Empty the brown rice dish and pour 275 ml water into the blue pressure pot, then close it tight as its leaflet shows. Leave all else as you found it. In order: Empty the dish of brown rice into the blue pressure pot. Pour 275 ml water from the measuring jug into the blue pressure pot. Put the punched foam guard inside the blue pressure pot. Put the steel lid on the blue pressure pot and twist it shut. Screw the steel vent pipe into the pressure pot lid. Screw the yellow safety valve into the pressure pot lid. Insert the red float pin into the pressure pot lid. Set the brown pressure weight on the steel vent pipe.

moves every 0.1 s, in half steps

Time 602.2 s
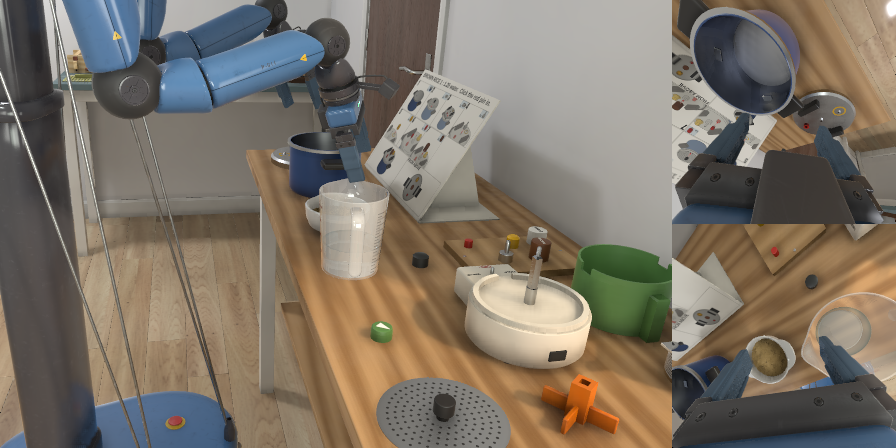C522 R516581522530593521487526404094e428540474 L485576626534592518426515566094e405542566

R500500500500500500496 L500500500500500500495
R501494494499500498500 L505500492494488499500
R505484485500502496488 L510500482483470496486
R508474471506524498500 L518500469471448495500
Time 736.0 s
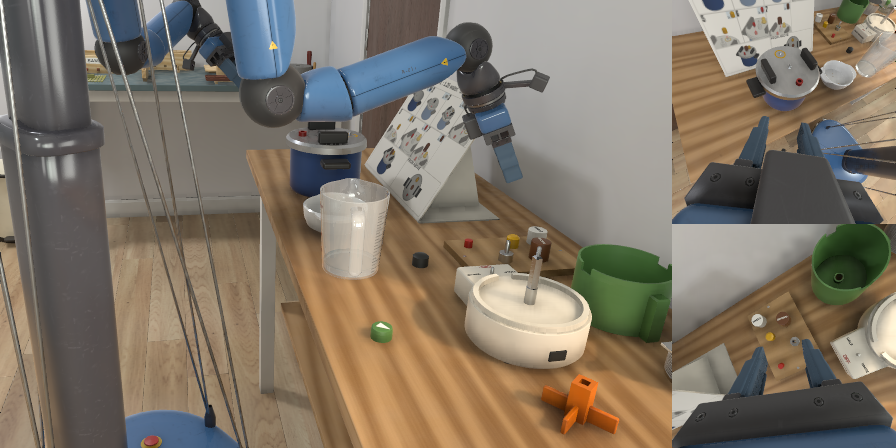C522 R580576508546588510494515401050e480542478 L451565628569567472462500407042e396540567

hold
hold
hold
hold
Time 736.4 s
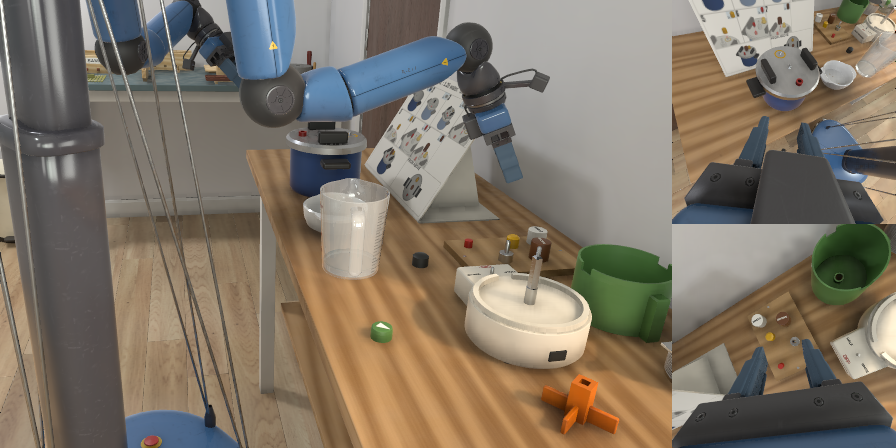C522 R580576508546588510494515401050e480542478 L451565628569567472462500407042e396540567

hold
hold
hold
hold
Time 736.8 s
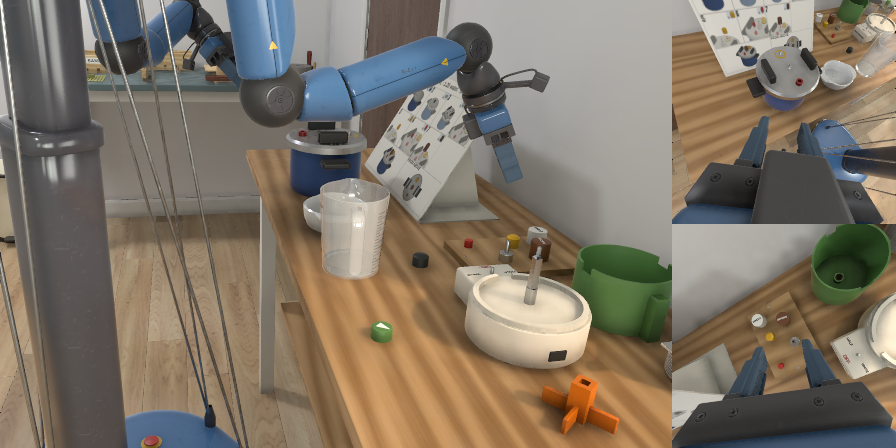C522 R580576508546588510494515401050e480542478 L451565628569567472462500407042e396540567

hold
hold
hold
hold
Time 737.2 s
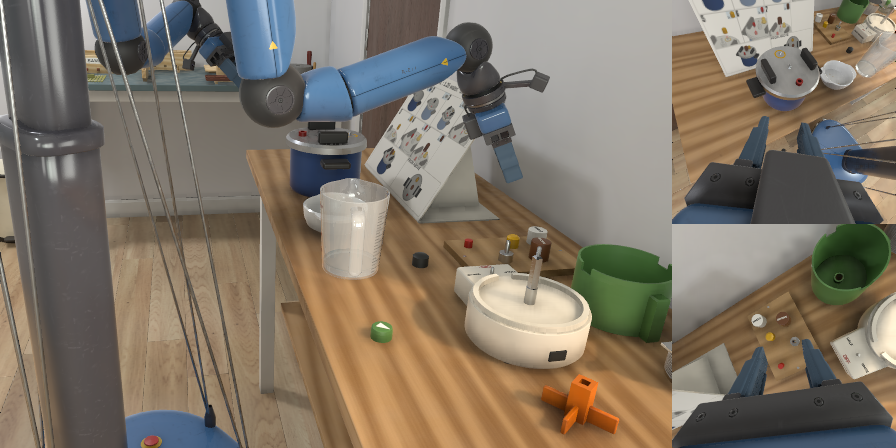C522 R580576508546588510494515401050e480542478 L451565628569567472462500407042e396540567

hold
hold
hold
hold
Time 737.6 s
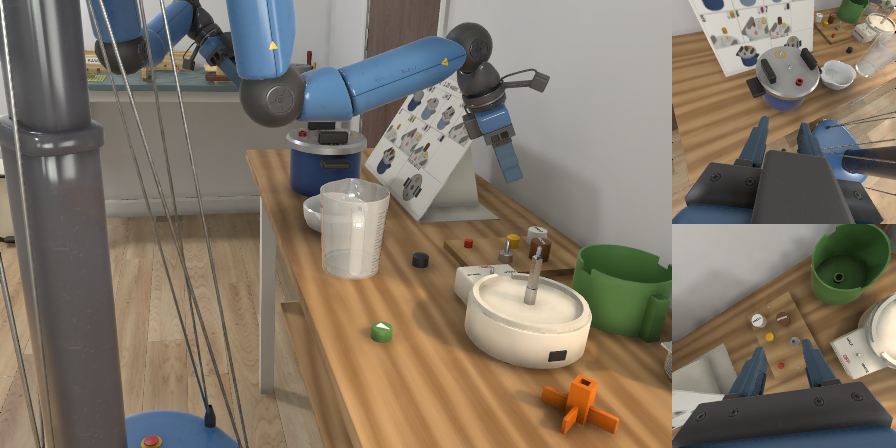C522 R580576508546588510494515401050e480542478 L451565628569567472462500407042e396540567

hold
hold
hold
hold
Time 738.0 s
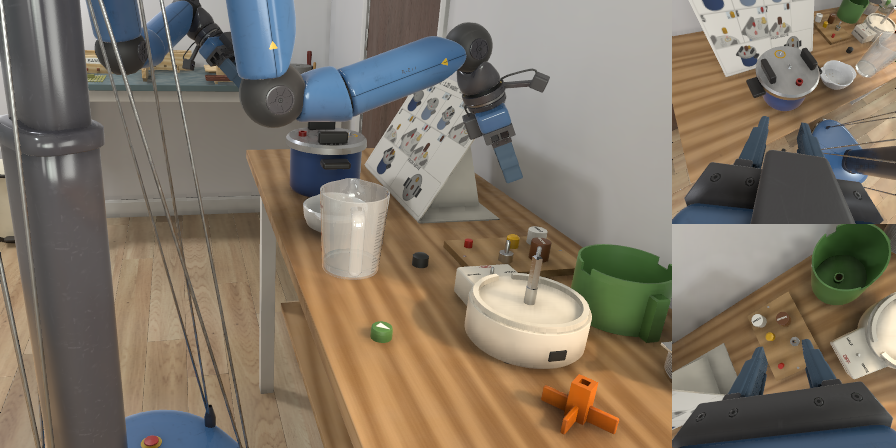C522 R580576508546588510494515401050e480542478 L451565628569567472462500407042e396540567

hold
hold
hold
hold
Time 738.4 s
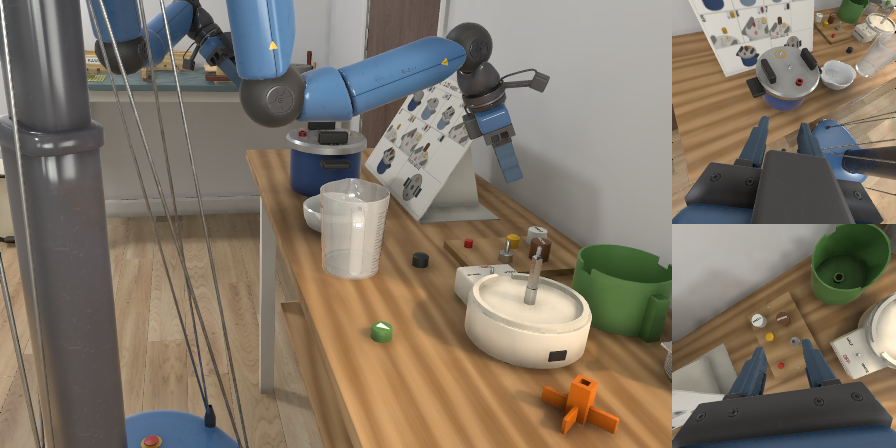C522 R580576508546588510494515401050e480542478 L451565628569567472462500407042e396540567

hold
R500502500
R502514499499500506500
R503528501497500514500
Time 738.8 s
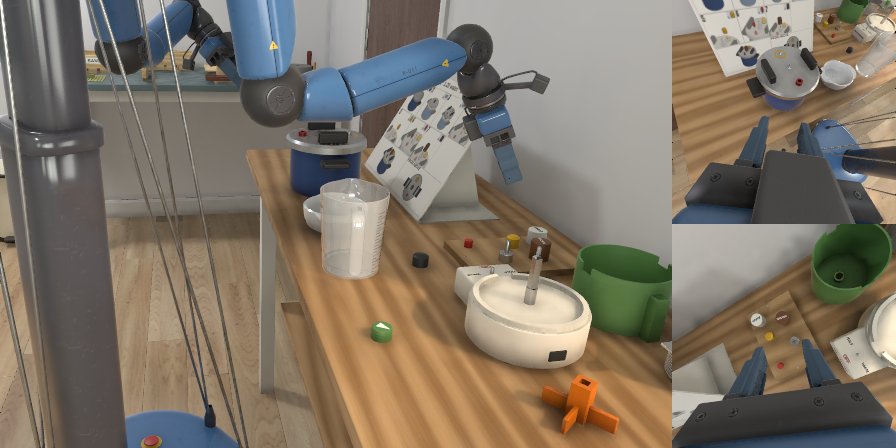C522 R580578508544589510494514401050e480542478 L451565628569567472462500407042e396540567

R507546503495500522500
R508560502492500529497
R508564502491500531500
R508564502493500530500
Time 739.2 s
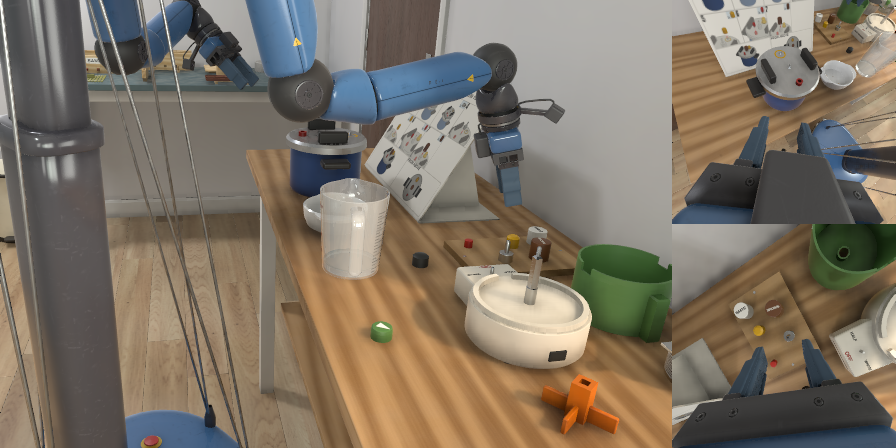C522 R582590509525597505492508401050e491540481 L451565628569567472462500407042e396540567

R508564502493500530500
R506560501492500529500
R503546501493500523500
R503532501496500517500
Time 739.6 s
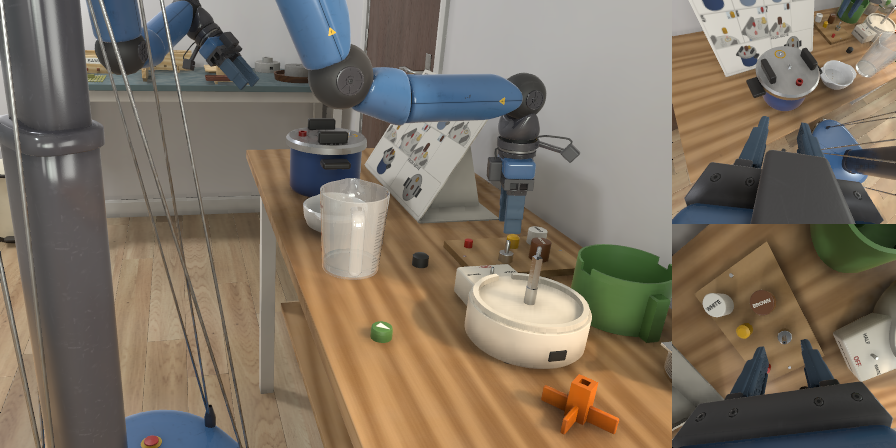C522 R584603509504600500491501400047e505535485 L452565628569567472462500407042e396540567

R501516502498500508500
R500504500
hold
hold
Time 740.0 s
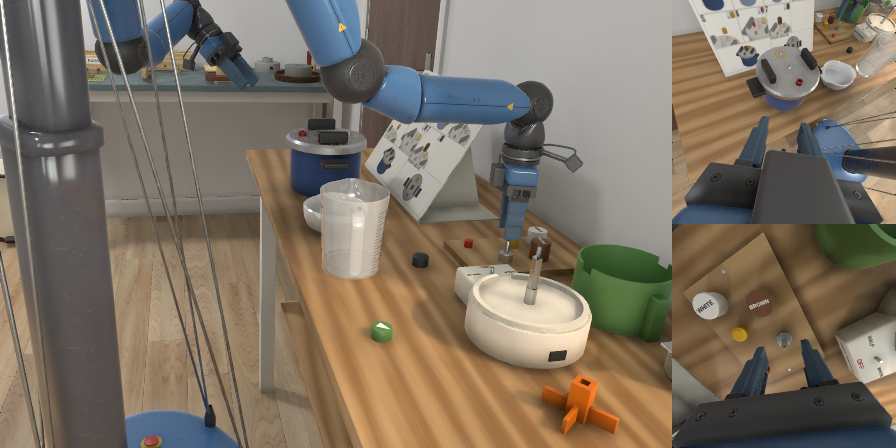C522 R584605509500600500491500400047e508533486 L451565628569567472462500407042e396540567

hold
hold
hold
hold
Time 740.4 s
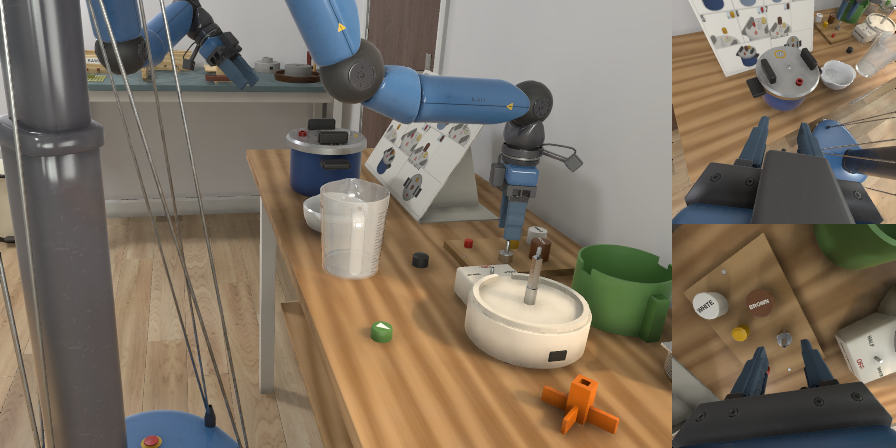C522 R584605509501600500491500400047e508533486 L451565628569567472462500407042e396540567

R500500500
hold
R502500499
hold
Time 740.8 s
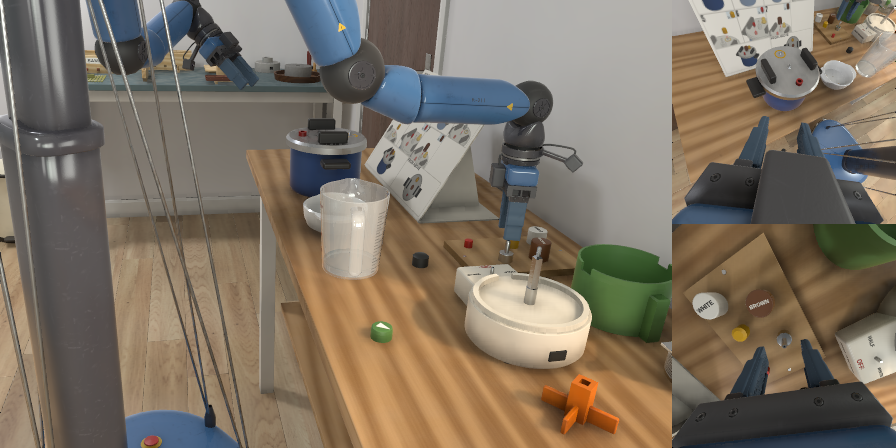C522 R584605509501600500491500400047e508533486 L451565628569567472462500407042e396540567

hold
hold
hold
hold
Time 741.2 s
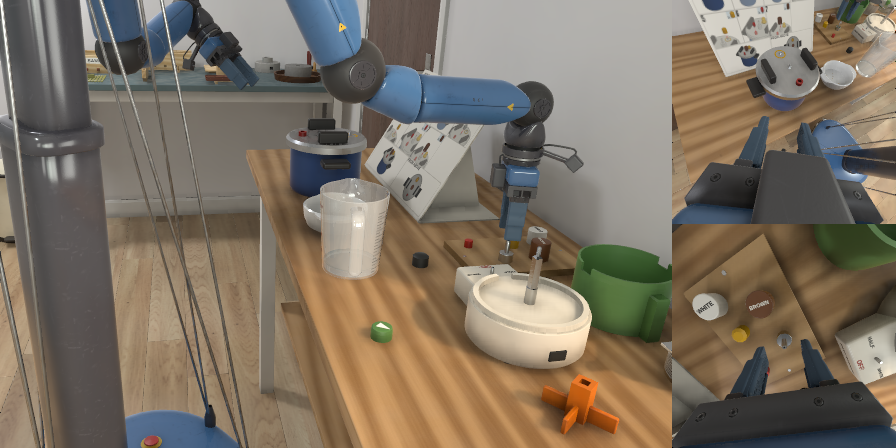C522 R584605509501600500491500400047e508533486 L451565628569567472462500407042e396540567

hold
hold
hold
hold
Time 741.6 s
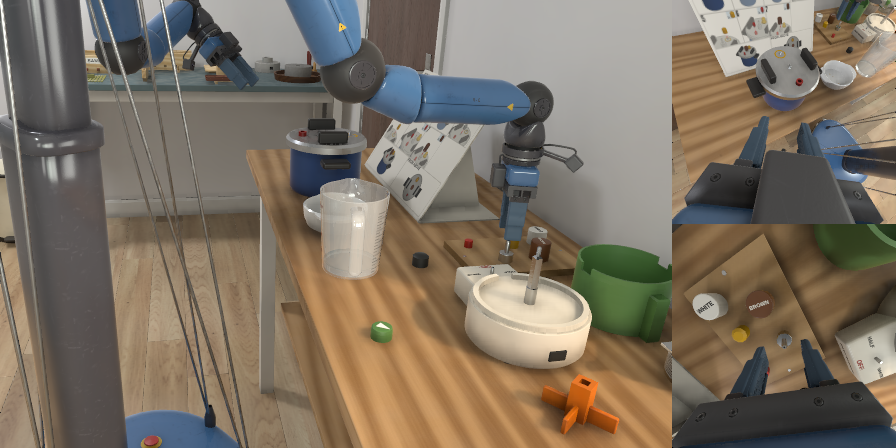C522 R584605509501600500491500400047e508533486 L451565628569567472462500407042e396540567

hold
hold
hold
hold
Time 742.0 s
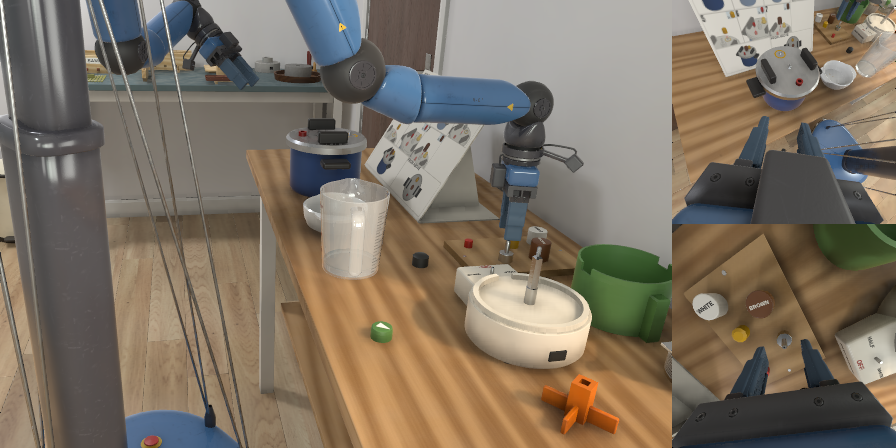C522 R584605509501600500491500400047e508533486 L451565628569567472462500407042e396540567

hold
hold
hold
hold
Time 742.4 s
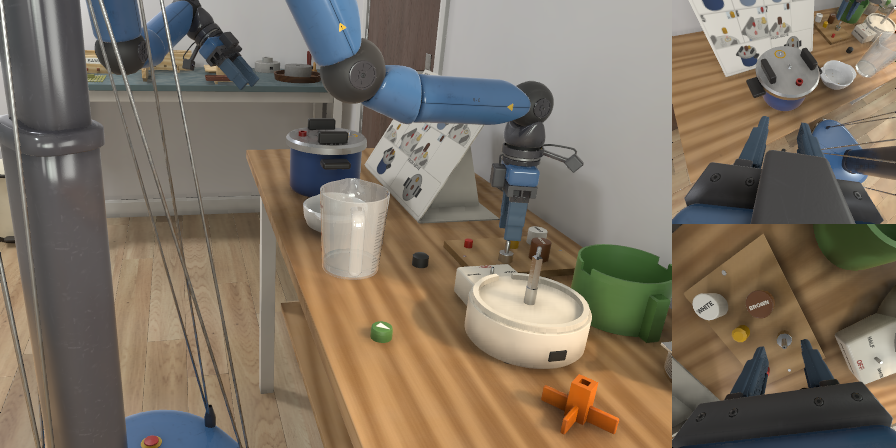C522 R584605509501600500491500400047e508533486 L451565628569567472462500407042e396540567

hold
hold
hold
hold
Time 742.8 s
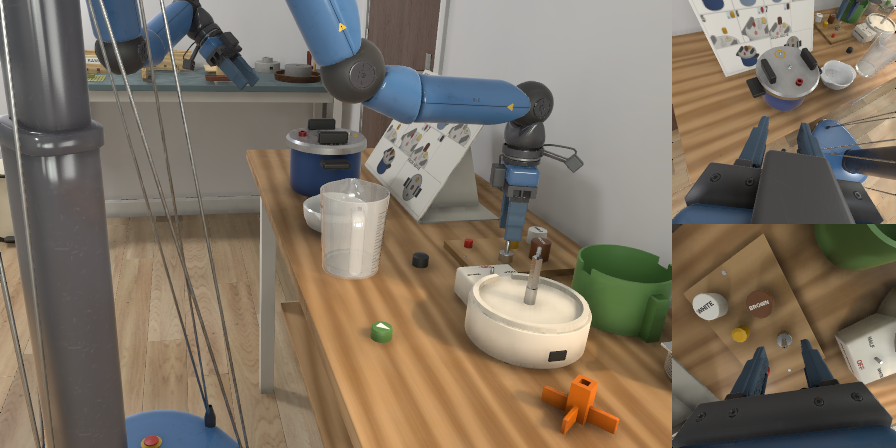C522 R584605509501600500491500400047e508533486 L451565628569567472462500407042e396540567

hold
hold
hold
hold
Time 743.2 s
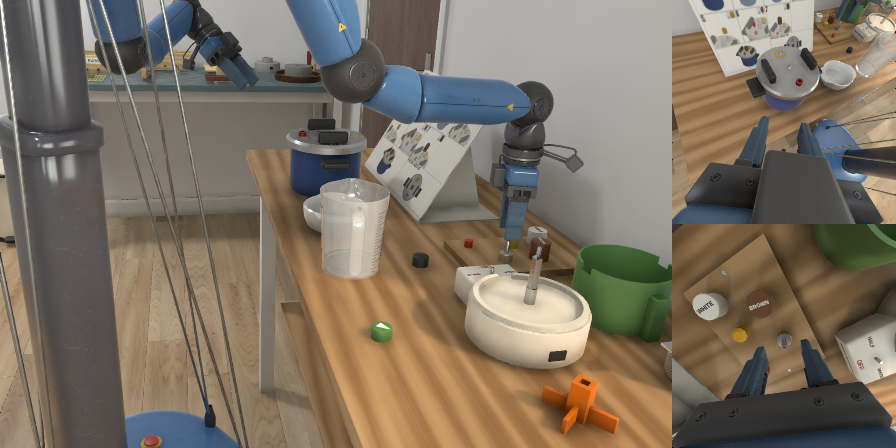C522 R584605509501600500491500400047e508533486 L451565628569567472462500407042e396540567

hold
hold
hold
hold
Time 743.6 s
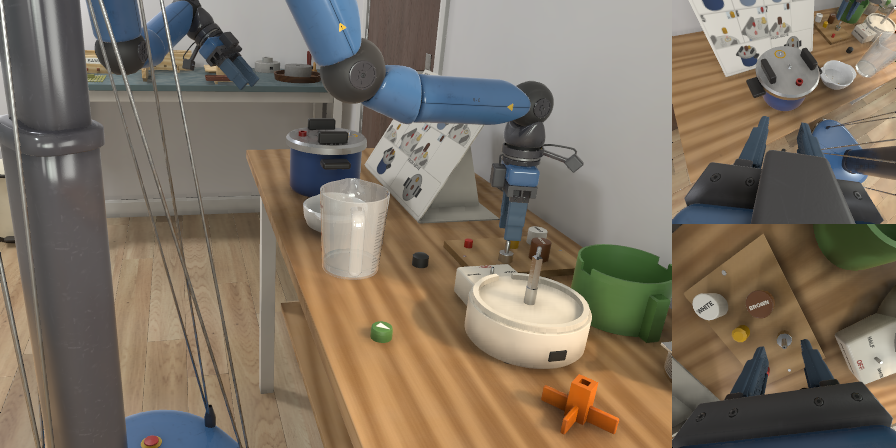C522 R584605509501600500491500400047e508533486 L451565628569567472462500407042e396540567

hold
hold
hold
hold
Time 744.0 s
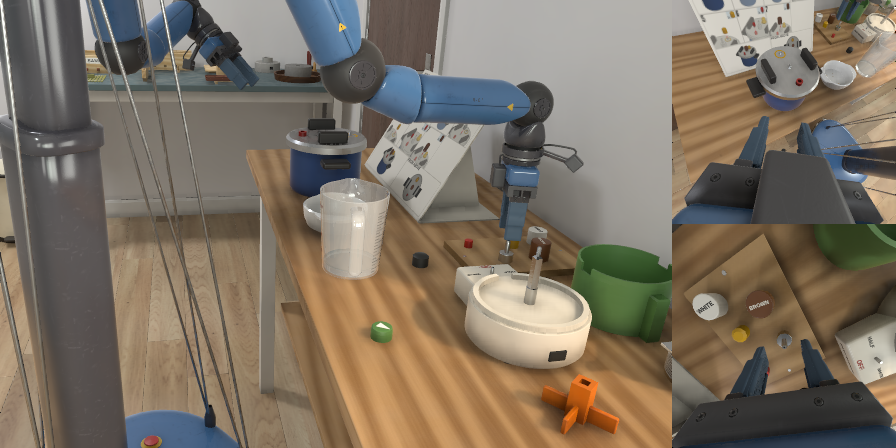C522 R584605509501600500491500400047e508533486 L451565628569567472462500407042e396540567

hold
hold
hold
hold
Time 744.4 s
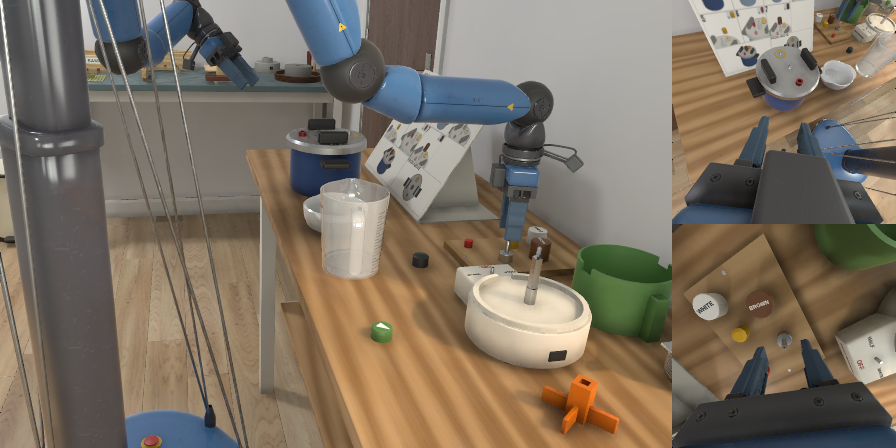C522 R584605509501600500491500400047e508533486 L451565628569567472462500407042e396540567

hold
hold
hold
hold
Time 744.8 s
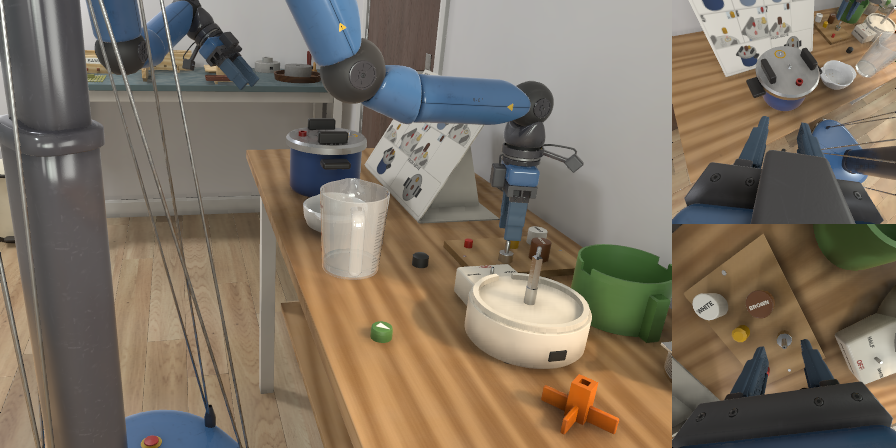C522 R584605509501600500491500400047e508533486 L451565628569567472462500407042e396540567

hold
hold
hold
hold
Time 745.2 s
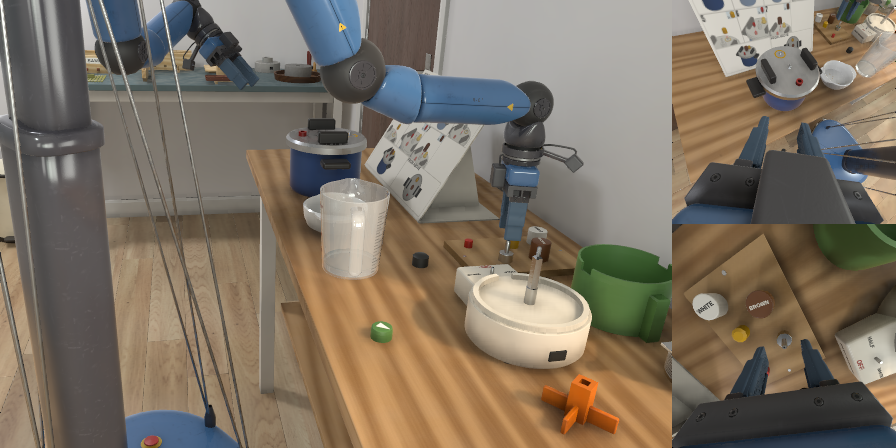C522 R584605509501600500491500400047e508533486 L451565628569567472462500407042e396540567

hold
hold
hold
hold
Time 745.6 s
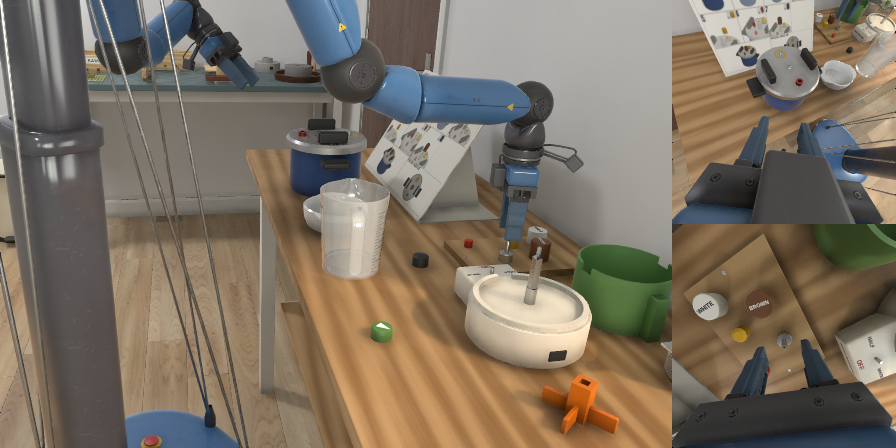C522 R584605509501600500491500400047e508533486 L451565628569567472462500407042e396540567

hold
hold
hold
hold
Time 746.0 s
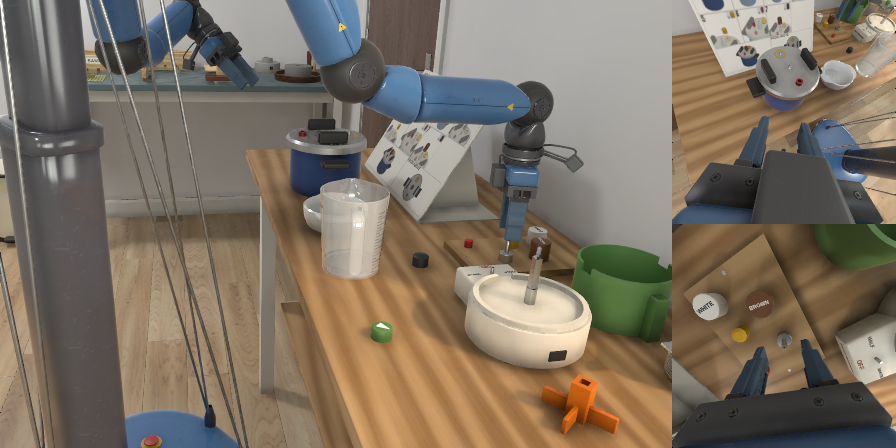C522 R584605509501600500491500400047e508533486 L451565628569567472462500407042e396540567

hold
R500512500501500502500
R500526500
R499540498
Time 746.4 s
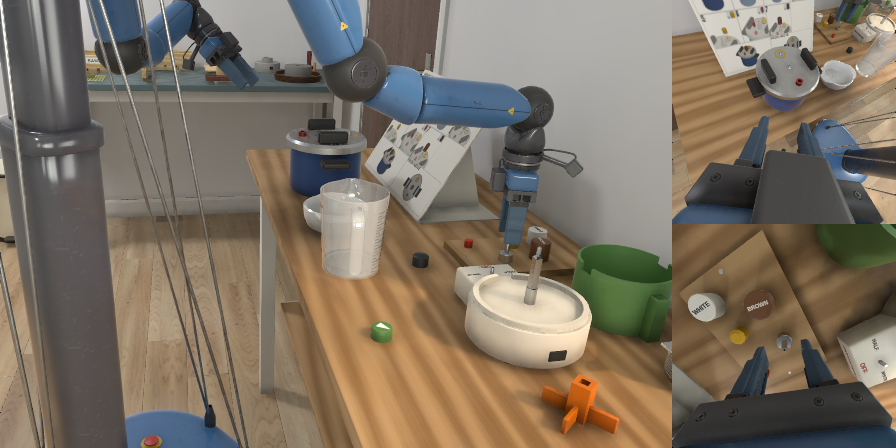C522 R584608509500600500491500400047e509532486 L451565628569567472462500407042e396540567

R499548498500498500500
R499542498
R500530500
R500514500
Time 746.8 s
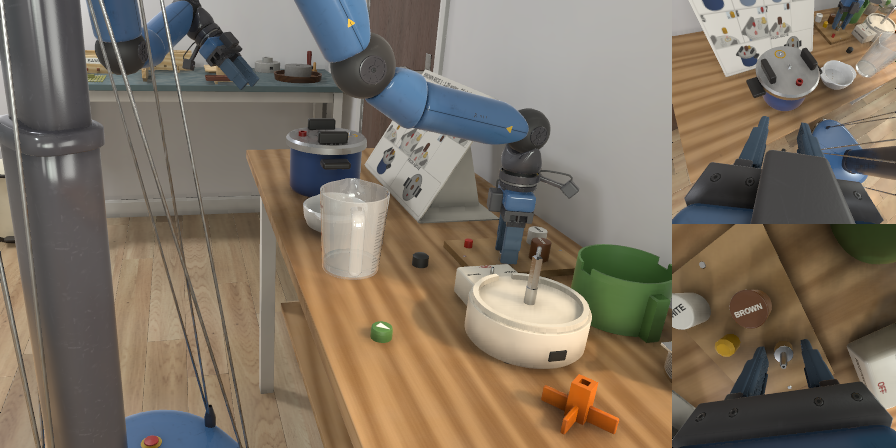C522 R584617509500600500492500400047e512531487 L452565628569567472462500407042e396540567

hold
hold
R500500500500500500460
R500500500500500500460
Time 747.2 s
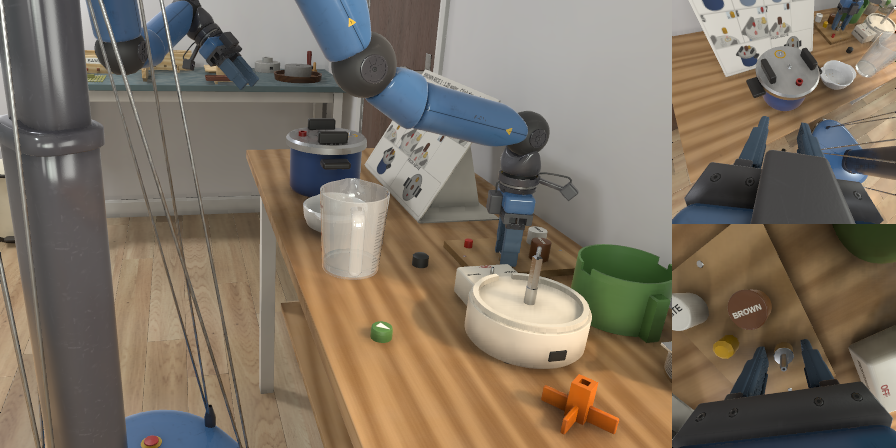C522 R584618509500600500492500400047e513531487 L451565628569567472462500407042e396540567

R500500500500500500460
hold
R500500500500500500467
hold
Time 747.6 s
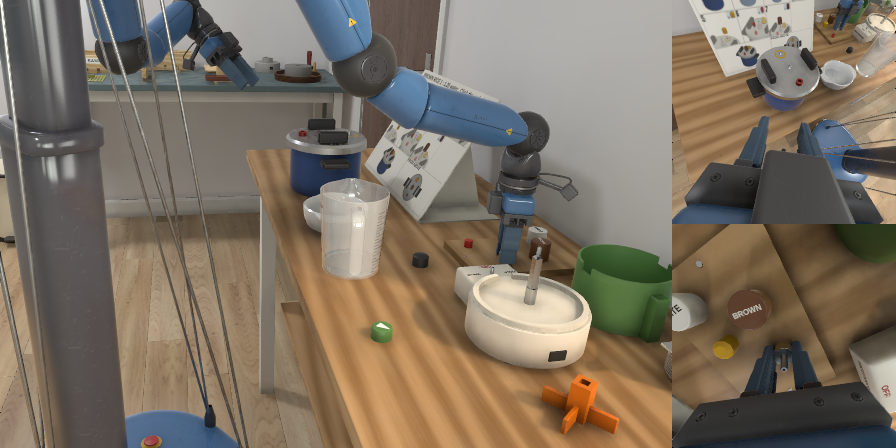C522 R584618509500600500492500400025e513531487 L451565628569567472462500407042e396540567

hold
hold
hold
hold
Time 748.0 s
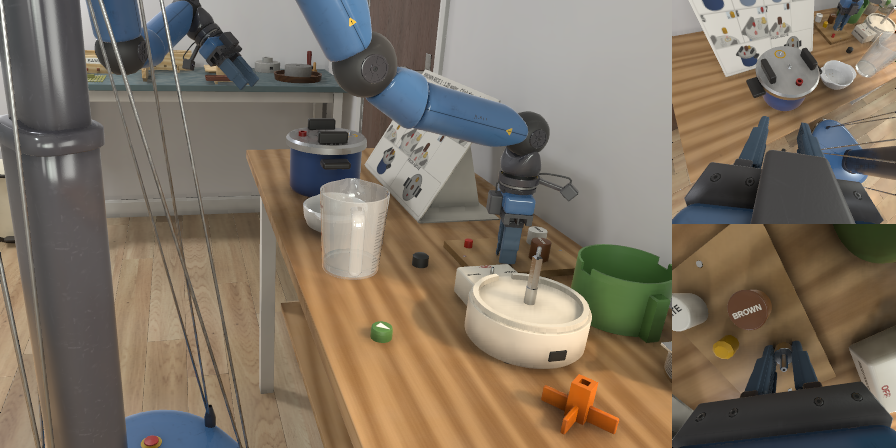C522 R584618509500600500492500400024e513531487 L451565628569567472462500407042e396540567

R500480500
R498458501
R493436504
R487420513500496500500
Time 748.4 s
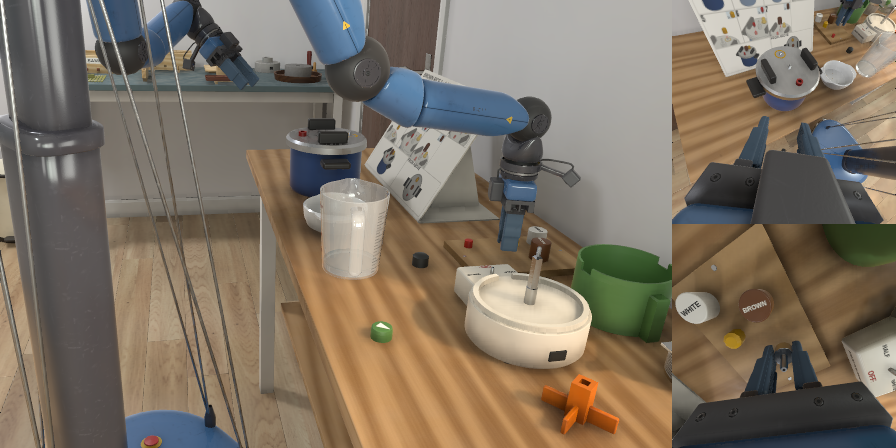C522 R584609509500600500492500400024e509533486 L452565628569567472462500407042e396540567

R471422533501488502500
R454434551501482502500
R442452565500478500500
R436464574498476501500
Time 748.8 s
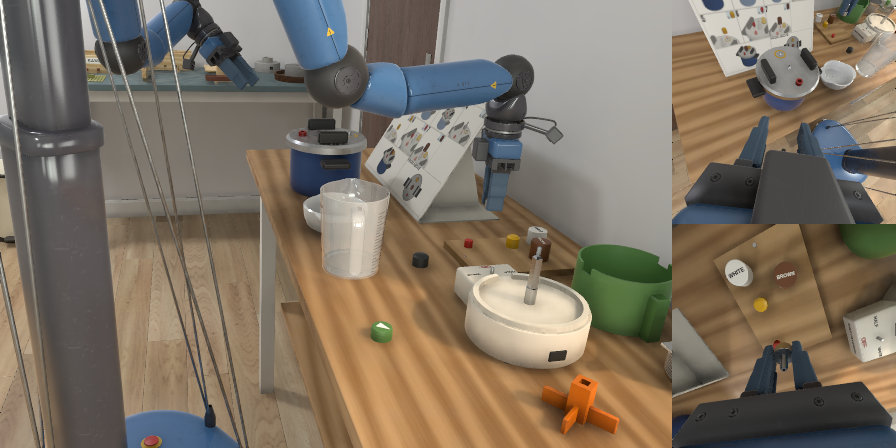C522 R575595519500600500504500400024e501536488 L451565628569567472462500407042e396540567

R433470578499476503500
R433472578501474502500
R432472576500474500500
R432472576500474500500
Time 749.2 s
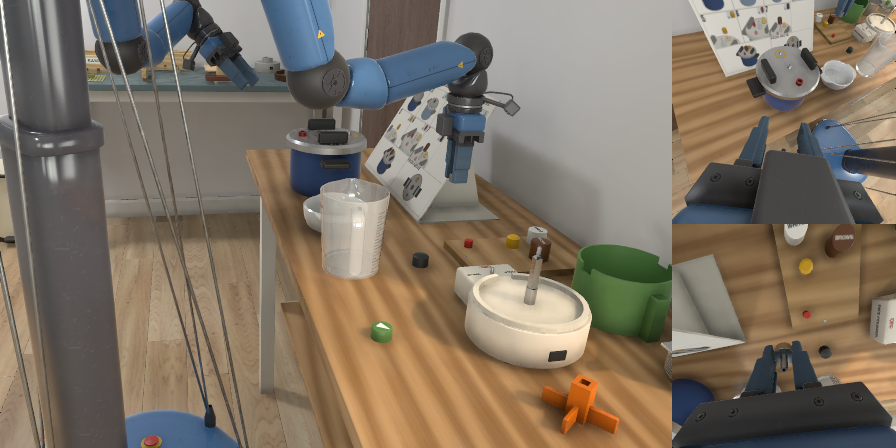C522 R560588537500600500523500403024e495537492 L451565628569567472462500407042e396540567

R432474576501474502500
R432476579501474502500
R432478579501474502500
R432480579500474500500
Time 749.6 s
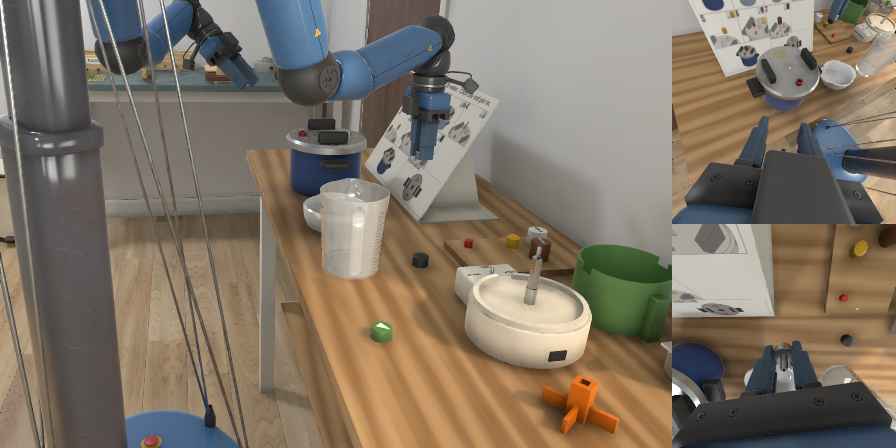C522 R545583554500600500542500409024e491537497 L451565628569567472462500407042e396540567

R432484579500474500500
R432488579501474502500
R432488579503474501500
R430490577502474499500
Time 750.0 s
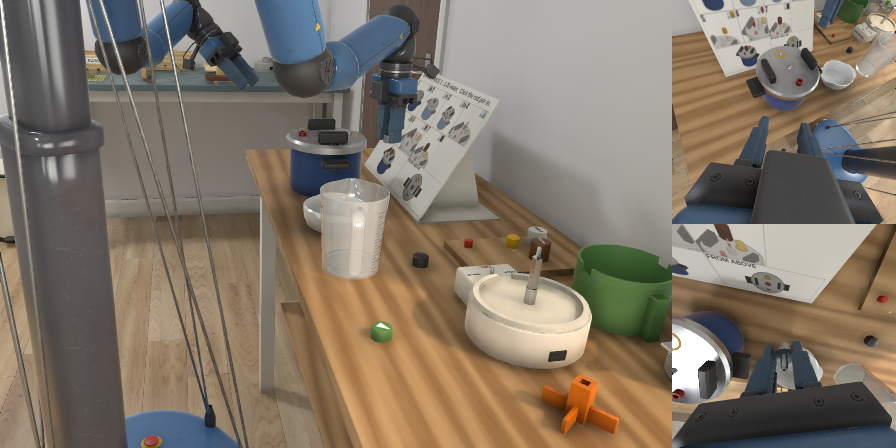C522 R530580572500600500560500420024e489535505 L451565628569567472462500407042e396540567

R432494579500474500500
R432496579501474502500
R432496579501474502500
R432498579500474500500
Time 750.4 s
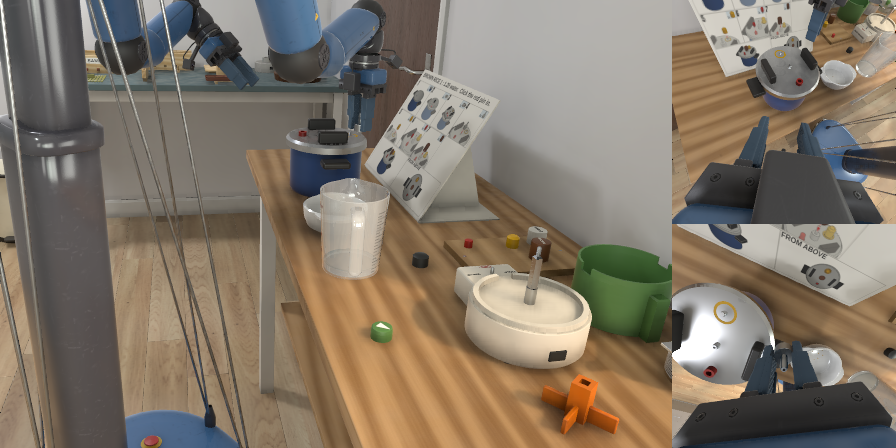C522 R515579590500600500575500433024e486531516 L451565628569567472462500407042e396540567

R432498579500474500500
R432498576503474501500
R444508561503480501500
R461518543500486500500
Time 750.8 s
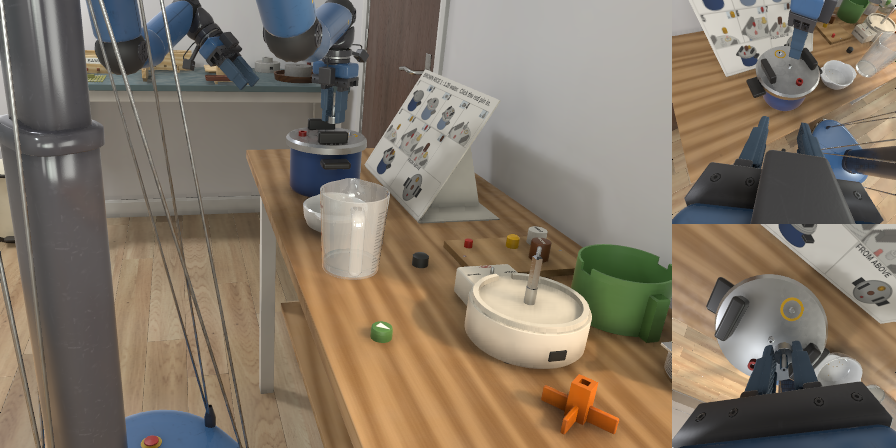C522 R501580606500600500586500448024e483524528 L451565628569567472462500407042e396540567

R481512522500492500500
R494502506
hold
hold
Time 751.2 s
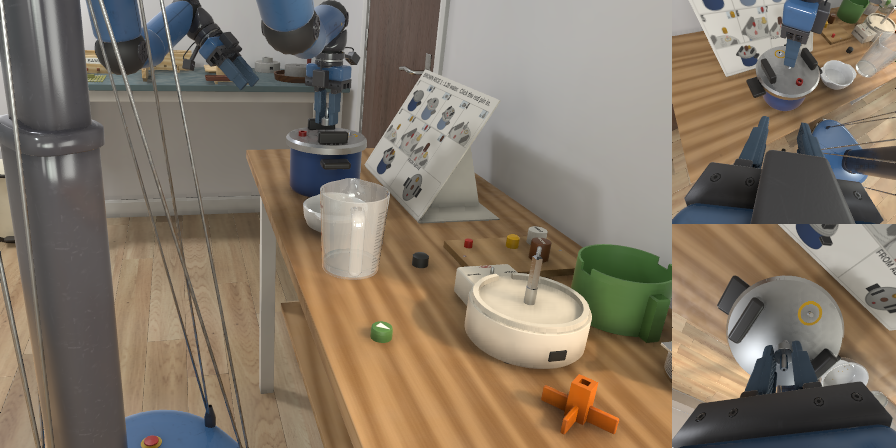C522 R499582609500600500587500451024e482522531 L451565628569567472462500407042e396540567

hold
hold
R500500500
hold
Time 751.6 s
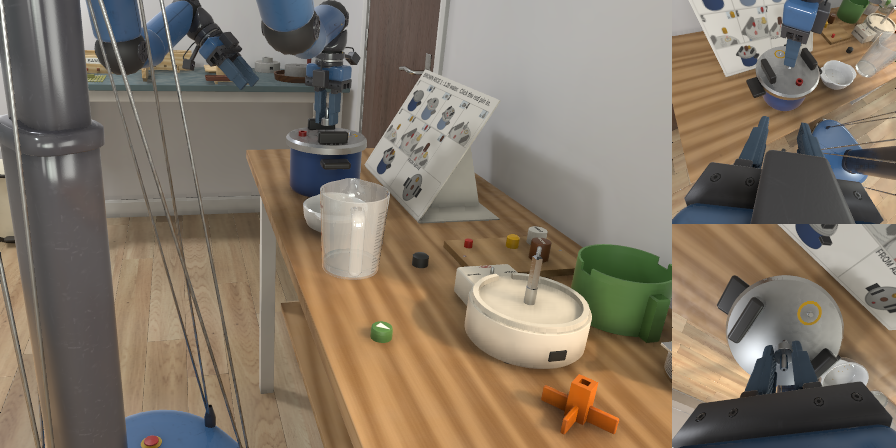C522 R499582609500600500587500451024e482522531 L451565628569567472462500407042e396540567

hold
hold
hold
hold
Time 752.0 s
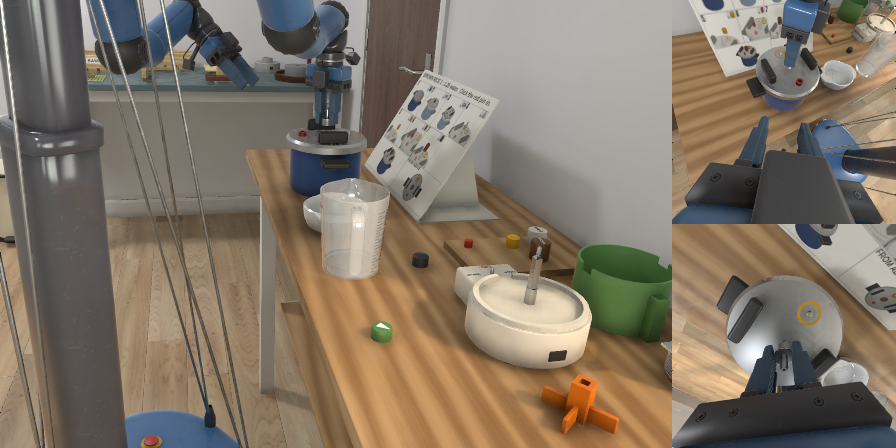C522 R499582609500600500587500451024e482522531 L451565628569567472462500407042e396540567

hold
hold
hold
hold
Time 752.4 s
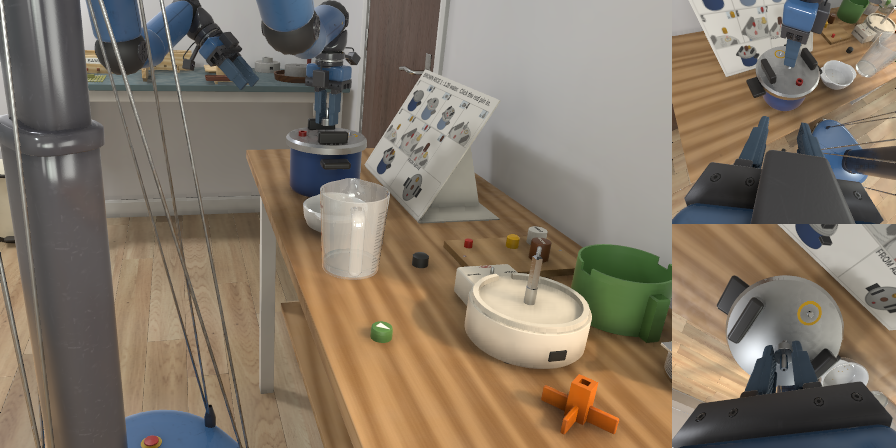C522 R499582609500600500587500451024e482522531 L451565628569567472462500407042e396540567

hold
hold
hold
hold
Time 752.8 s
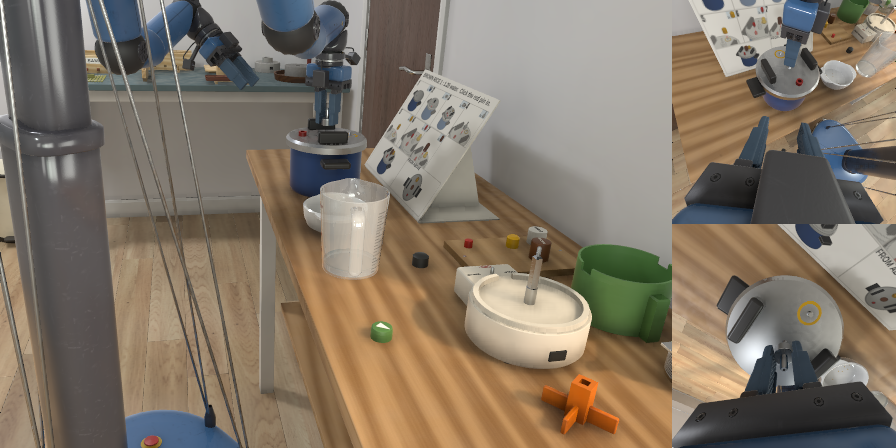C522 R499582609500600500587500451024e482522531 L451565628569567472462500407042e396540567

hold
hold
hold
hold
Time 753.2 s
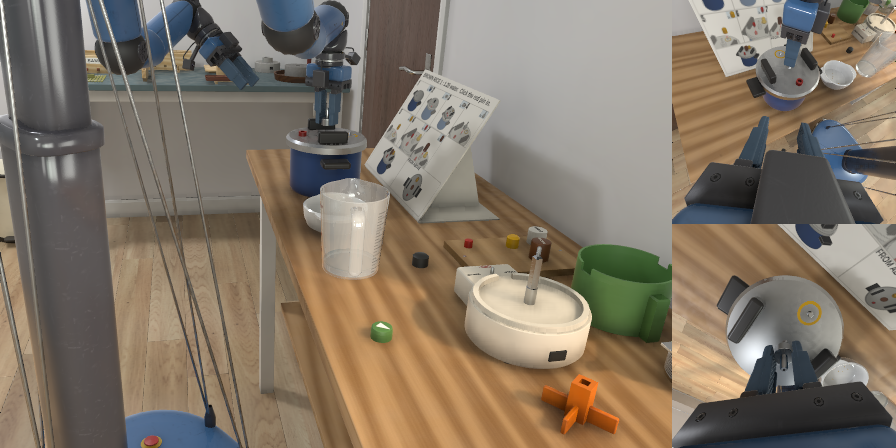C522 R499582609500600500587500451024e482522531 L451565628569567472462500407042e396540567

hold
hold
hold
hold
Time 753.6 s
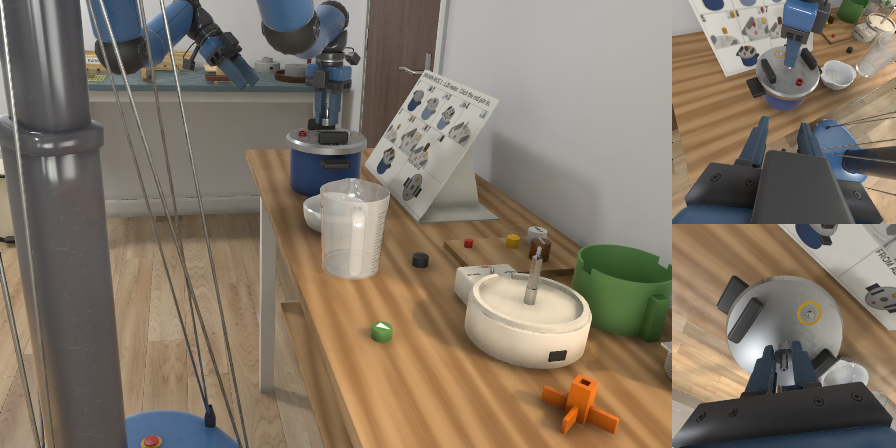C522 R499582609500600500587500451024e482522531 L451565628569567472462500407042e396540567

hold
hold
hold
hold
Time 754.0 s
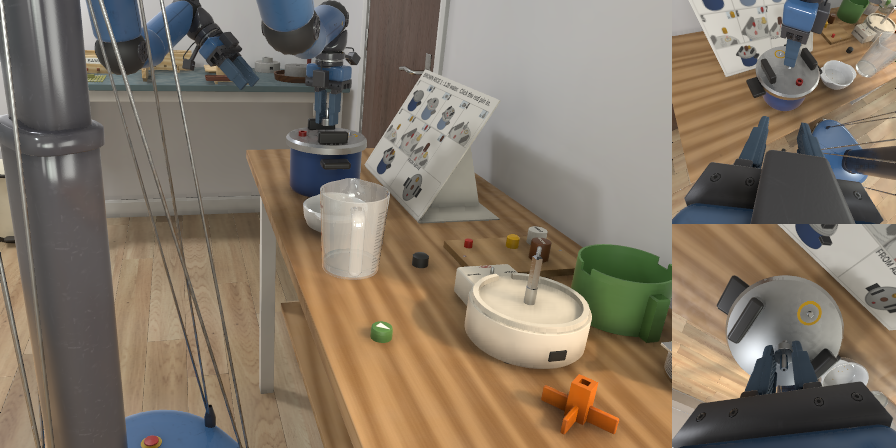C522 R499582609500600500587500451024e482522531 L451565628569567472462500407042e396540567

hold
hold
hold
hold
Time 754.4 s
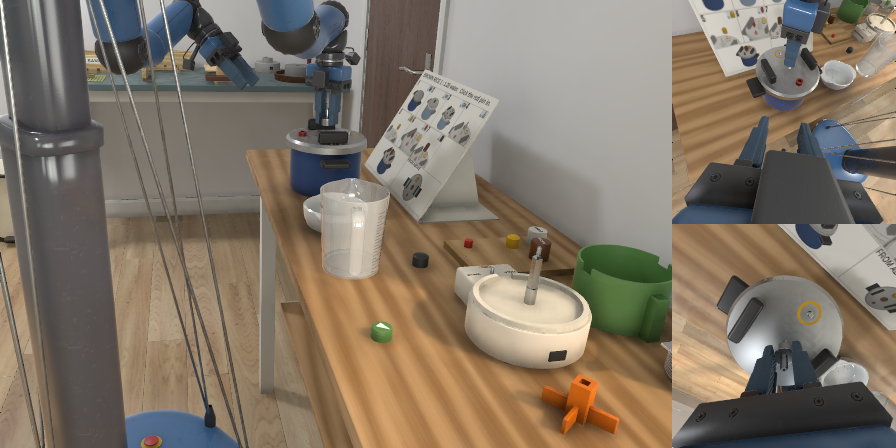C522 R499582609500600500587500451024e482522531 L451565628569567472462500407042e396540567

hold
hold
hold
hold
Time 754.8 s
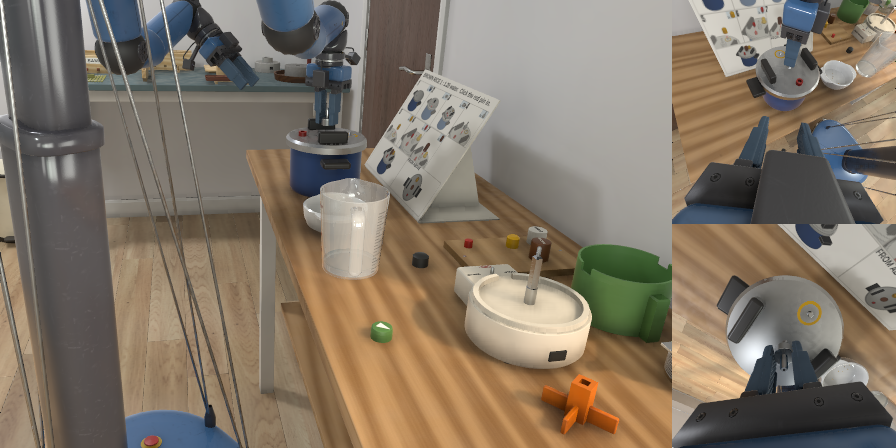C522 R499582609500600500587500451024e482522531 L451565628569567472462500407042e396540567

hold
hold
hold
hold
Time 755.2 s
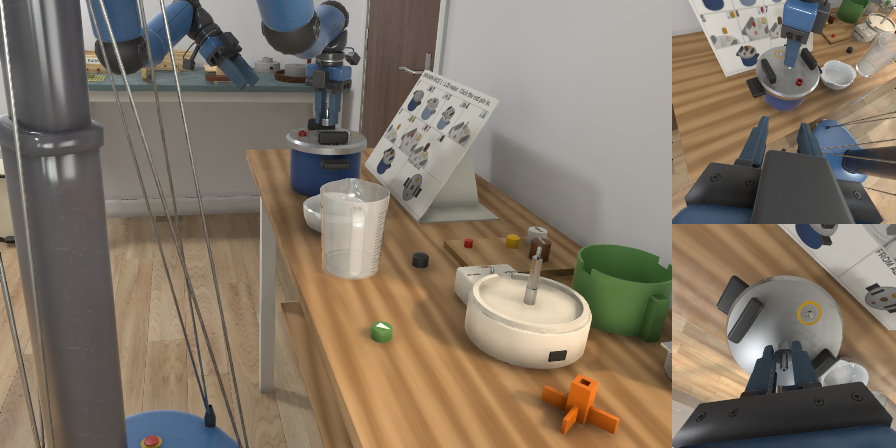C522 R499582609500600500587500451024e482522531 L451565628569567472462500407042e396540567

hold
hold
hold
hold
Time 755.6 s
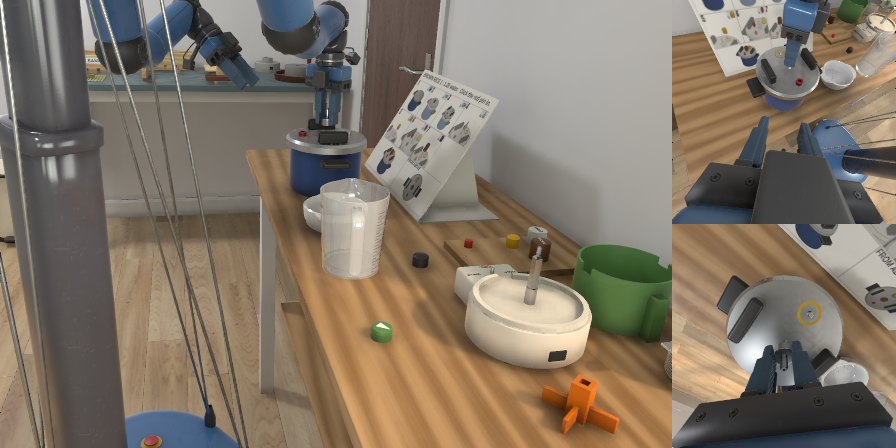C522 R499582609500600500587500451024e482522531 L451565628569567472462500407042e396540567

hold
hold
hold
hold
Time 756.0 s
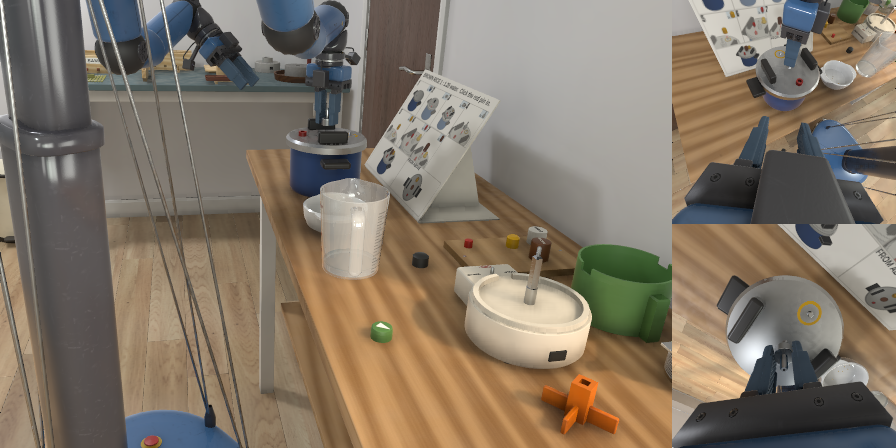C522 R499582609500600500587500451024e482522531 L451565628569567472462500407042e396540567

hold
hold
hold
hold
